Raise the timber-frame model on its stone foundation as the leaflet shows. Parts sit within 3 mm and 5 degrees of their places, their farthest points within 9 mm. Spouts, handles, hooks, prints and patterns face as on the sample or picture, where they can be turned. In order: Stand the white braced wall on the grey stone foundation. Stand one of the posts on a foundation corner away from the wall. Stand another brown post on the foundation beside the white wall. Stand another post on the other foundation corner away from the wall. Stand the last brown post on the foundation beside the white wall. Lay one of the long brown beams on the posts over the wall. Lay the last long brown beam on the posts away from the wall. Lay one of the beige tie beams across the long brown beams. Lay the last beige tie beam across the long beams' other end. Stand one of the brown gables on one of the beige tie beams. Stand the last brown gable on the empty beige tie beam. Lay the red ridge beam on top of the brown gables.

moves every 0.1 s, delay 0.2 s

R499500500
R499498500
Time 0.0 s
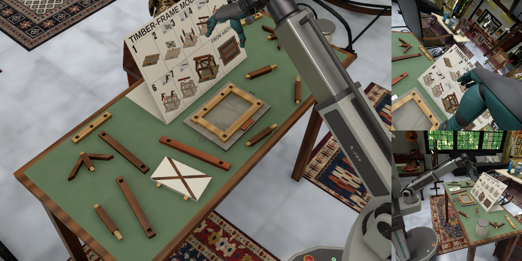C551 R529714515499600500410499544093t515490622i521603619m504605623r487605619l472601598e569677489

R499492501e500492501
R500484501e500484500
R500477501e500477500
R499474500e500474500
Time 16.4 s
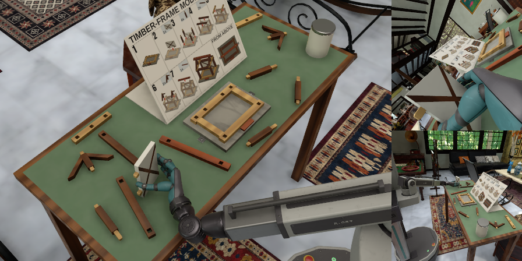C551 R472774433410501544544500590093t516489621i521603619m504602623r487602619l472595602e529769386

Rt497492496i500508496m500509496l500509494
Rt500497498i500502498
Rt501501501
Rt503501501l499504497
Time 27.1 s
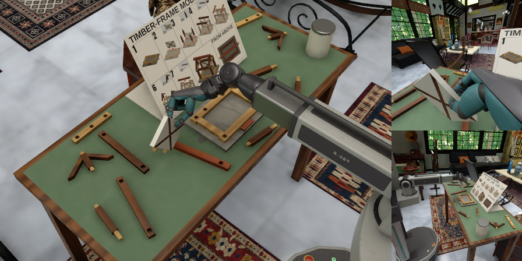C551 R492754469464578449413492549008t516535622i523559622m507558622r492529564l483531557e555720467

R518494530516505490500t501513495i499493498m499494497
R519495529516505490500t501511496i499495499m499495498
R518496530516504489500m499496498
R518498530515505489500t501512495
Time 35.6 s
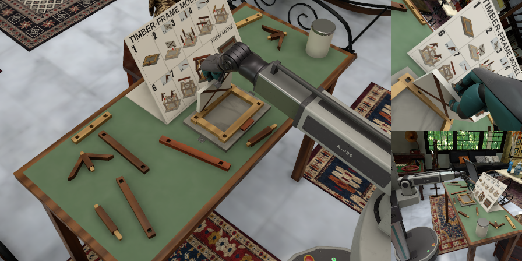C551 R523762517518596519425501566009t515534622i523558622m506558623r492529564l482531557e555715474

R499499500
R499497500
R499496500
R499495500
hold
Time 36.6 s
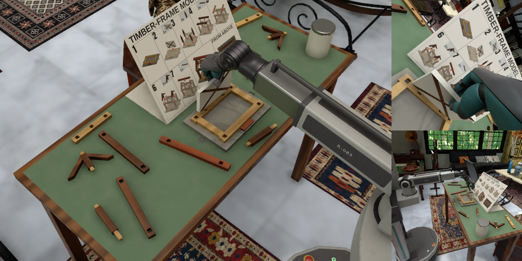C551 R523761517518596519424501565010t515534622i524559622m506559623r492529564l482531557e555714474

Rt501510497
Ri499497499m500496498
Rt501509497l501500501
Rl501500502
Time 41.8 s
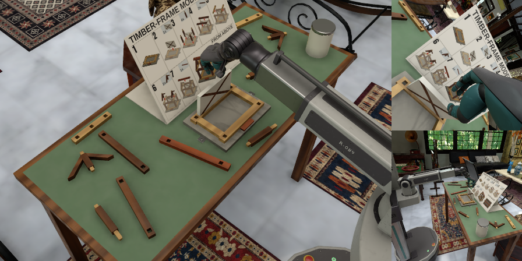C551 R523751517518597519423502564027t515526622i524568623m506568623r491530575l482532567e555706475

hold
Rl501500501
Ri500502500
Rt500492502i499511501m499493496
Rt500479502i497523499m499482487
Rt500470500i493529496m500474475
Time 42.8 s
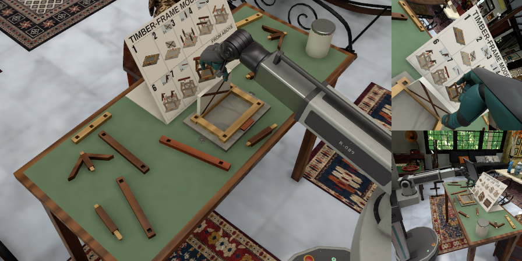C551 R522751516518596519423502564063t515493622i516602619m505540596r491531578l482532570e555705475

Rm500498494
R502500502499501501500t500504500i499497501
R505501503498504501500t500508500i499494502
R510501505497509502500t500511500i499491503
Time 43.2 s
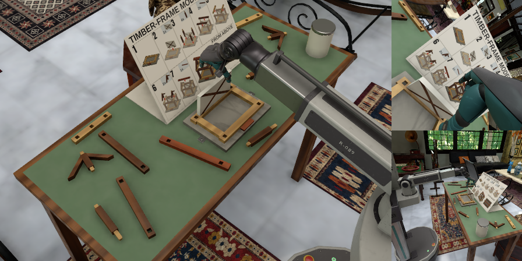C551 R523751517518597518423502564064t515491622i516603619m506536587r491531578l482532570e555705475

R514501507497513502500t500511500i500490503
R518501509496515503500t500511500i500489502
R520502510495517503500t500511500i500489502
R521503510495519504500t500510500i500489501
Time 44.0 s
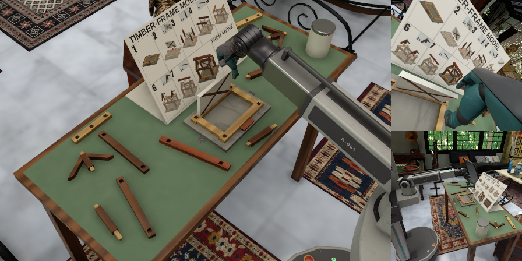C551 R536753522513599501454505588031t515513622i515581623m506536587r491531578l482532570e563706481

R521505510497519503500t500501500
R521506509497519503500t501507499i501486499m501499498r500500498l500500499
R521506509497519502500t500497500i500499500m501500500r500500499l500500501
R521506509498519502500t500499500i499501500l500500501
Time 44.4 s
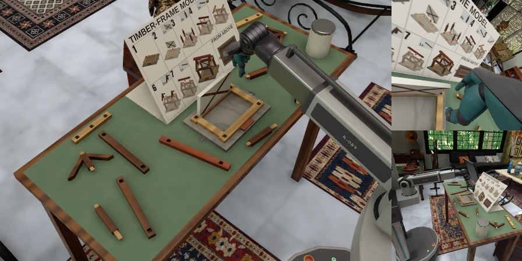C551 R545755526507600493479508597024t515518622i515577623m506536587r491531578l482532570e567707484

R520505509498519502500t499500500i499506500m500501501
R521506509499520503500t500502500
R520506509499519502500
R520506509499519502500
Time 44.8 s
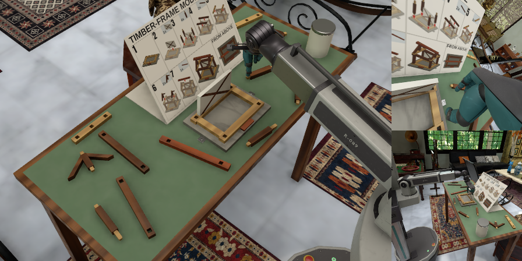C551 R555758529499599488510512599022t515519622i515575623m507537587r491531578l482532570e571708488

R520506509499519502500
R521507508500520502500
R521508508500520501500
R520508508501520501500
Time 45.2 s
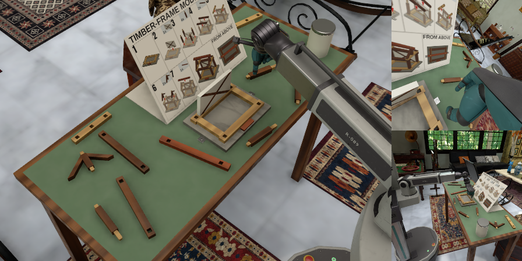C551 R562760533493599488533514593021t515520622i515575623m507537587r491531578l482532571e575710491

R520508508501519501500
R520508508501519501500
R521508508501520500500
R520508508502520500500
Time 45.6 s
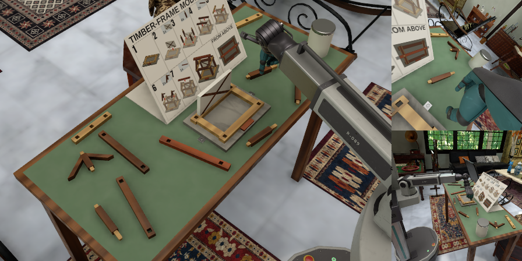C551 R572764536487599492561514578021t515520622i515575623m507537587r491531578l482532571e578713495

R519508508502519500500
R520509508502519500500
R520509508503519499500
R520509507503519499500
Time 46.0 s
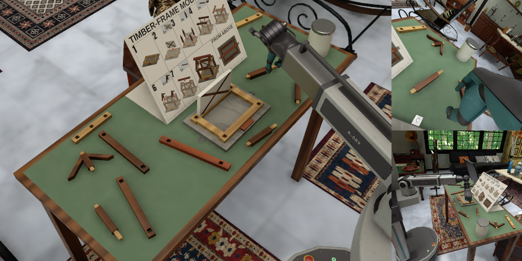C551 R580767539485599498578513561021t515520622i515575623m507537587r491531578l482532571e581716499

R519509507503519499500
R519510507504519498500
R520510508504519498500
R520510508504519498500
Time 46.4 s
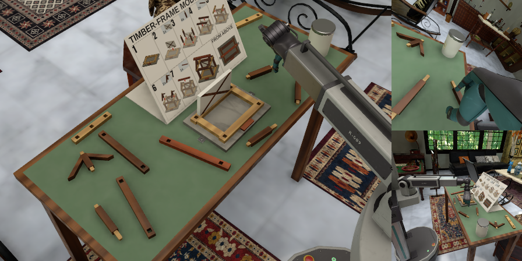C551 R589771543487599508593510535021t515520622i515575623m507537587r491531578l482532571e583721504

R519511508505519497500
R518511507505519497500
R518511508505519497500
R517511507504516496500
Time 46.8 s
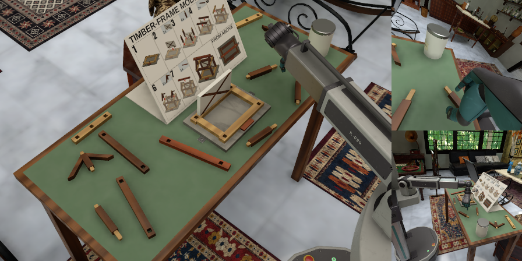C551 R597775546492598516599506512021t515520622i515575623m507537587r491531578l482532571e585726509

R514510506504514496500
R510507504503510497500
R506505503502506499500
R503503501501503499500
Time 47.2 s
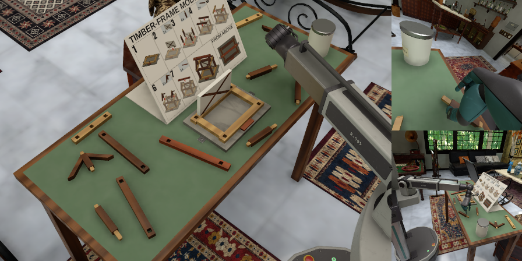C551 R604779549501597523599501489021t515520622i515575623m507537587r491531578l482532571e586731514

hold
hold
hold
hold
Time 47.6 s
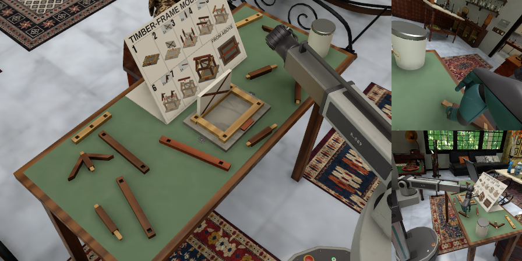C551 R606780549503597524599500485021t515520622i515575623m507537587r491531578l482532571e586732515

hold
R499506500t500503500i500498500
R498513499t500505500i500496500
R498519499
R498520499500501500500t500504500i500496500
R499520499t500504500i500496500
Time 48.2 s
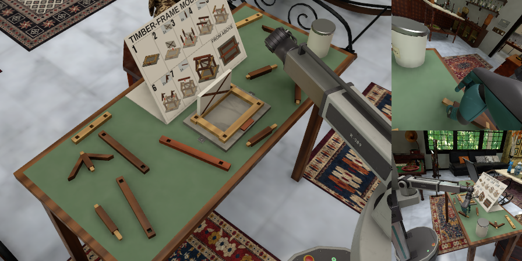C551 R605785549503597524599500486016t515523622i515572623m507537587r491531578l482532571e586736515

R499516500t500504500i500496500
R499511500t500504500i500496500
R499507500t499504500i500495500
R499503500t500504500i501495499
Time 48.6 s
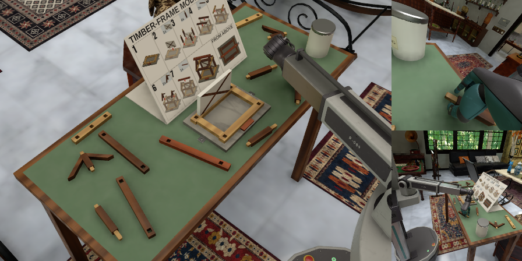C551 R605792549504597524599500485010t515528622i515568623m507537587r491531578l482532571e586741515

Rt500504500i501495499
Rt500504500
Rt500505500i500502501
Ri499503501
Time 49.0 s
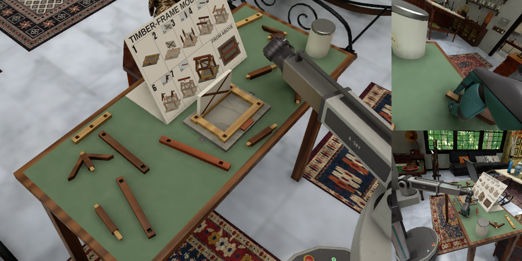C551 R605792549503597524599500485002t515532622i516562622m507537587r491531578l482532571e586742515

Rt499504500
Rt500504500i500498500
Rt500505500i501496499
Rt500505500i501495499
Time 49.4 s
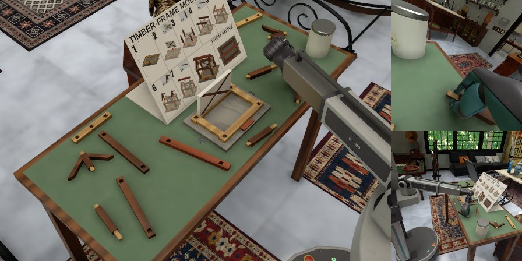C551 R605792549503597524599500485000t515536622i515564623m507537587r491531578l482532571e586742515

Rt500501500i500501500
R499500500t500504498i500497500m500499499l501500499
R499495500499500500500t501509496i501492499m500498496r500499496l502499497
R499488499t501507497l502499496
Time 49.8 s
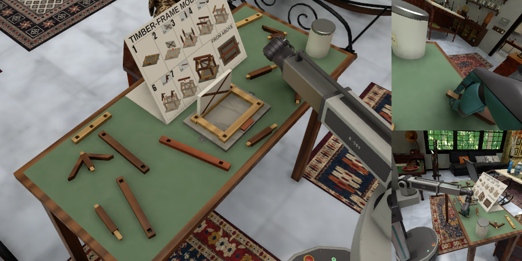C551 R605792549503597524599500485000t515539622i516563622m507536586r491531578l482532570e586742515

R499480497498500501500t500504498i500496499m500498496r500499496l502499496
R499474494497500501500m500498496r500499496l501500497
R498471491497500500500i500498500m500498496r500499496l501500498
R497470488497500500500m500499496r500499496l500500498
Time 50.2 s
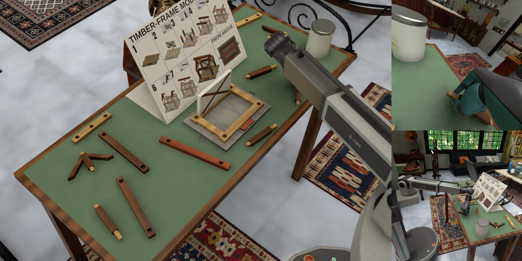C551 R605783547502598521599501485000t515538622i516561622m506534582r492530573l483531565e586735515

R497472485497500500500
R497474482497500500500
R496476479497500500500
R495478477496500500500
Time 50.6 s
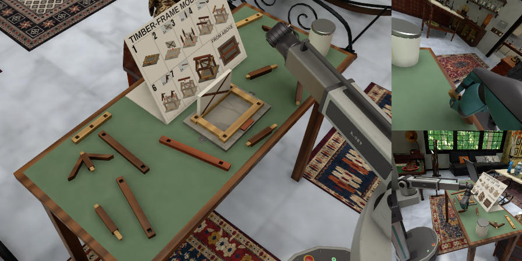C551 R604772540502599517599501485000t515538622i516562622m506534579r492529571l482531563e586725510

R495480477
R496481479497500501500
R497481484
R497482491
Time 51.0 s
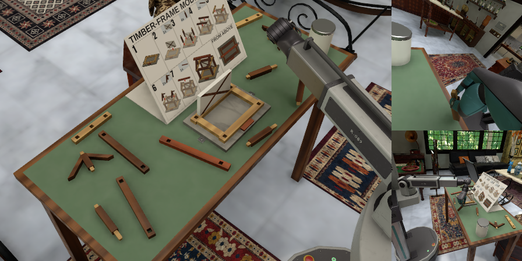C551 R602763531501599513599501485000t515538622i516562622m506534579r492529571l482531563e585717503

R498486496
R499492499
hold
hold
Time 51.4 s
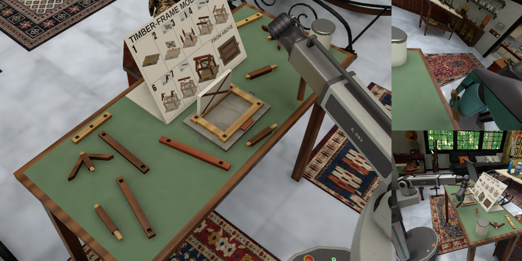C551 R602759529501599513599501485000t515538622i516562622m506534579r492529571l482531563e585712501

R499500500
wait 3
R499496500t500503499l501501501
R499493500i500498500m500500501
R499492501t500502500r500501500l501501502
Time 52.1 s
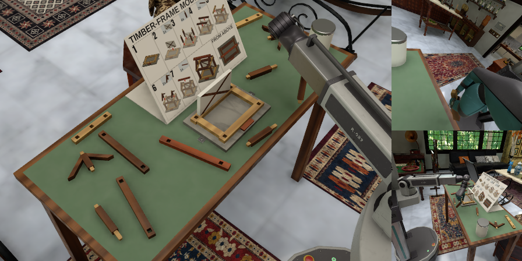C551 R602758529501599513599501485000t515538622i516562622m506534579r492529571l482531563e585711501

R499494501i500499500m500501502r500501501
Rl500500503
R499499500m500501502r500500501
hold
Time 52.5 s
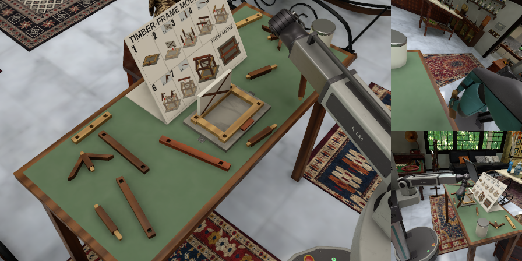C551 R602755529501599513599501485000t515538622i516562622m506534580r492530572l483531564e585709501

Rm500500502
Rt501502499l501501502
Ri500499500r500500501
hold
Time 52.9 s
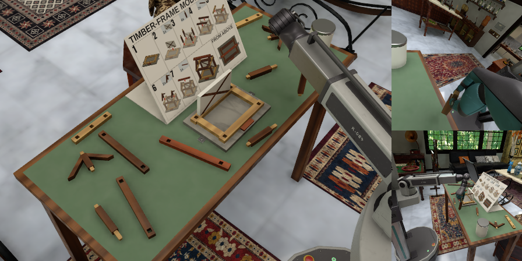C551 R602755529501599513599501485000t515538622i516562622m506535582r492530573l482531566e585709501

hold
hold
R492500494500497500500t500504498i501496499r499500498l501500500
R483499488500493500500t500505498m500499498r500499497l501500498
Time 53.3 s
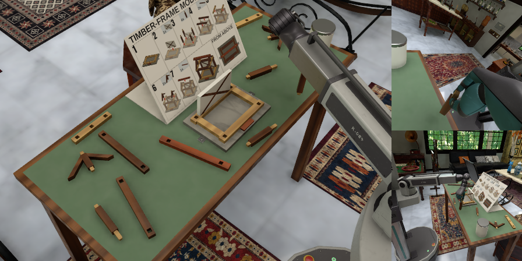C551 R602755529501599513599501485000t516538622i516562622m506535582r492530575l483532567e585709501

R473498480501489500500i501495499m500499496r500499496l501500497
R466497475501486501500t500505499r500499496
R460497470501483501500m500499497r500499496l501500498
R457496467501482502500m500500498r500500497
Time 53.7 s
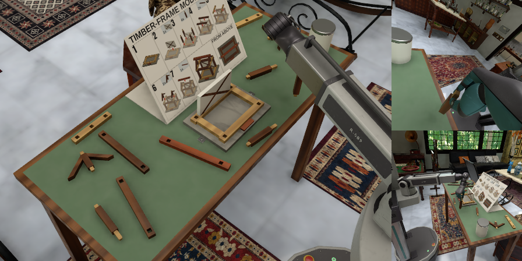C551 R594755523499599514600501496000t516538621i516562622m506534580r492530572l483531564e578709490

R455496466501481502500t500506498i500495499m500500498r500500497l501500499
R455497467501481501500
R455498468501481501500t501507498i501493499m500499498r499500497l501500499
R455497467501481501500t501508497i501492498m500499497r499500496l501500498
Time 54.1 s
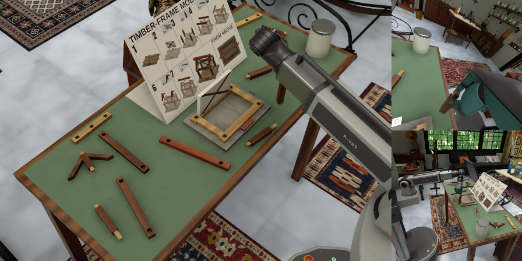C551 R574753508494599515597503526000t515539622i516562622m506534577r492529570l483531562e568708472

R456497467501481501500t501509497i501490498m500499496l501500497
R456497467501481501500t501510496i501490498m500499496r500500496l501500497
R455497468501481501500t502511495i502489497m500500496r500500496
R456497469501481501500t502512495r500500496
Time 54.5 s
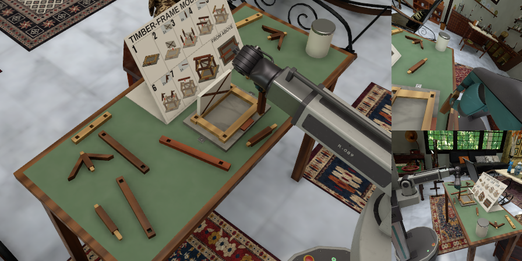C551 R557752496490598514588502548000t515539622i516561622m507533574r492529567l483531559e558707454

R458499470501483501500m500500498l500500499
R462501472501485501500
R471504479500488500500
R479506486500491500500
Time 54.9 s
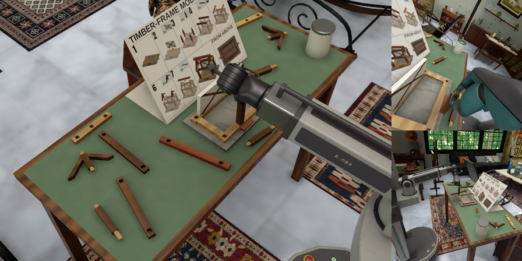C551 R539751482486598513573501569000t515539622i516561622m507533571r492529564l483531557e549707440

R488506493500495500500
R494505498t501507497i500493498l501500500
R498503500t501504499i500496499m500500501r499500500l501500502
Rm500500503r500500501l501500503
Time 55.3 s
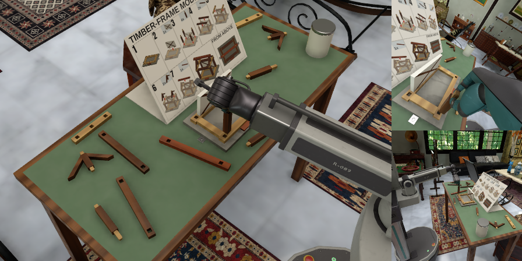C551 R531754477485598512565500576000t515539622i516561622m507533571r492529564l482531557e546709436

Rm500500504r500500502l501500504
Rm500500504r500500502l501500504
hold
hold
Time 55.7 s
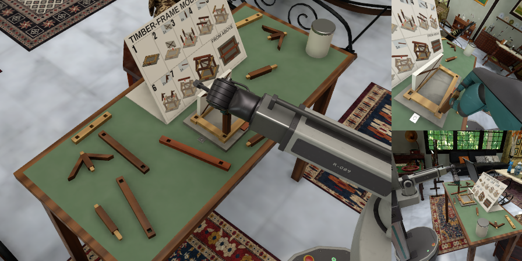C551 R531754476485598512565501576000t516538622i516562622m507533574r492529566l483531559e546709436

R500502501500499502500
R501504501500499503500
R501505501501500503500m500501501r499500500l501500502
R500504501501500502500
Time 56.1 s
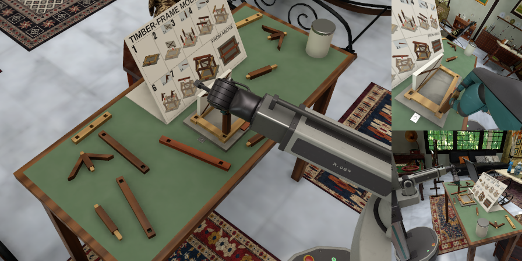C551 R532755477482598512564502577000t516538622i516562622m507533575r492529568l483531560e547710436

R500504500
R500505500500500501500
R500506501
R500505501
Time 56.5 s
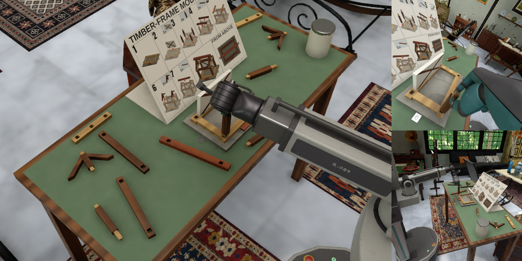C551 R532756476480597513564503577000t516538622i516562622m507533576r492529569l483530561e549712435

Rt500506498i501495499
R499503501t500507498i501494499m500500499r500500498l501501500
Rt500508497i501492498m500499498r500500497l501501499
Rt500509497i501491498m500499496r500500496l501500498
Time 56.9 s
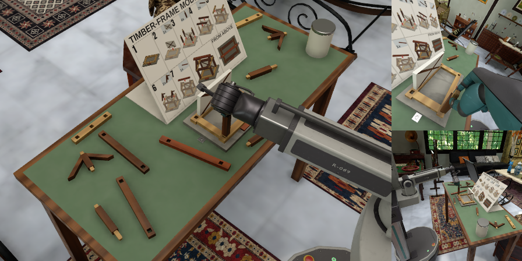C551 R532757476480597514564503577000t516539622i516562622m507533576r492529569l483531561e549712435

Rt500509496i501489497m500499496r500500496l501500498
Rt500511496i502488497m500500496r500500496l501500498
hold
R500500501i502489497r500500497
R500498501m500500499
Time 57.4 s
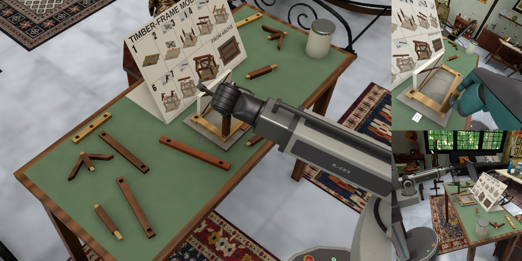C551 R532757476480597514564503577000t516539622i516561622m507533571r492529565l483531558e549712435

R499495501500500500500
R499493500501500501500t501508497i501493498l501500500
R500493500t500504498i500496499m500500501r499500499l501500501
R500495500501499501500m500500503r499500501l501500503
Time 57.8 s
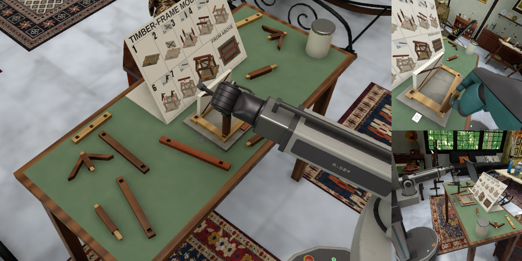C551 R532755476479597514564503577000t515539622i516561622m507533570r492529564l483531557e549711435

Rm500500504r499501502l501500504
Rm500500504r500501502l501500504
hold
hold
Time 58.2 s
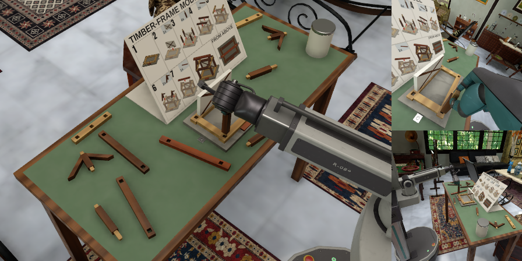C551 R532754476478597515563503577000t515539622i516562622m507533574r492530567l483531560e550710434

Rt501505499m500500502r499500500l501501502
hold
hold
R500503501500502500500
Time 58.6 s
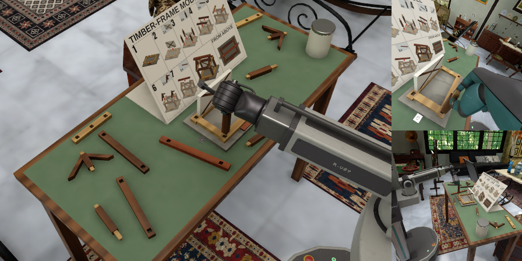C551 R532754476478597515563503577000t515538622i516562622m507533576r492530568l483531561e550710434

R499505501500504500500
R499505501500504500500
R499504501
R500503501500501500500
